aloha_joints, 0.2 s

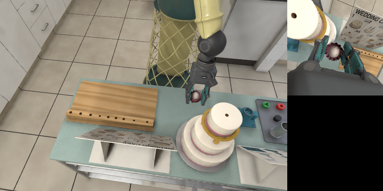R joints 138 -13 23 100 -33 -24 51, 769 84 370, 30 1 -95, 5 -100 0, 47. Torso joints 832. Camera 1182 -50 991, -53 -10 -84, -18 98 -1
[2.412, -0.229, 0.400, 1.748, -0.575, -0.416, 0.887, 0.42, 0.832]

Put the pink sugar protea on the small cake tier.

[2.422, -0.234, 0.456, 1.669, -0.550, -0.513, 0.878, 0.37, 0.832]
